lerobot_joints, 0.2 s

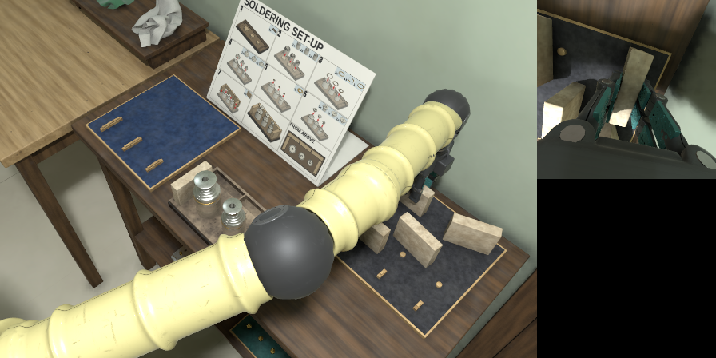R joints 117 37 32 54 -47 -74 -79, 931 -553 77, 0 0 -100, 98 -20 0, 25. Torso joints 507. Camera 199 -687 977, 49 36 -79, 60 -80 0
{"j1.pos": 116.8, "j2.pos": 37.2, "j3.pos": 32.4, "j4.pos": 53.9, "j5.pos": -47.5, "j6.pos": -73.9, "j7.pos": -78.9, "grip.pos": 22, "t1.pos": 507.3}

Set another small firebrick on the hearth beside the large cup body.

{"j1.pos": 116.7, "j2.pos": 37.1, "j3.pos": 32.5, "j4.pos": 53.8, "j5.pos": -47.4, "j6.pos": -74.0, "j7.pos": -78.9, "grip.pos": 12, "t1.pos": 507.3}
